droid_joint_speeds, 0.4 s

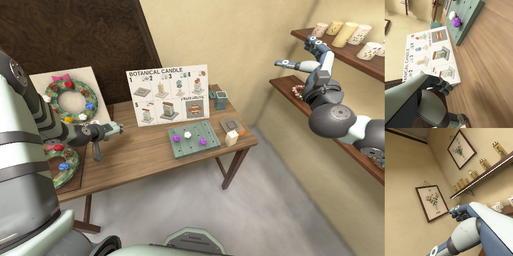R joints 143 64 44 130 -7 58 -6, 554 -206 498, 80 60 0, 55 -74 38, 81, tips 13 -10 103, 18 89 104, 3 90 105, -11 90 102. L joints 136 19 -33 117 -37 22 -80, 486 402 136, 28 42 -86, -82 57 2, 50, tips 12 -8 104, 20 -70 105, 5 -71 105, -8 -34 55. Torso joints 766. Base. Camera 130 9 674, 63 7 -77, 11 -99 0

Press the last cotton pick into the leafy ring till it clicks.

[0.00, 0.00, 0.00, 0.00, 0.00, 0.00, 0.00, 0.00, 0.000, 0.000, 0.000, 0.000, 0.000, 0.000, 0.000, 0.000, 0.000, 0.000, 0.000, 0.000, -0.09, -0.48, 0.51, -0.03, 0.33, 0.15, 0.44, 0.38, 0.000, 0.000, 0.000, 0.000, 0.000, 0.000, 0.000, 0.000, 0.000, 0.000, 0.000, 0.000, 0.000, 0.000, 0.000, 0.000]
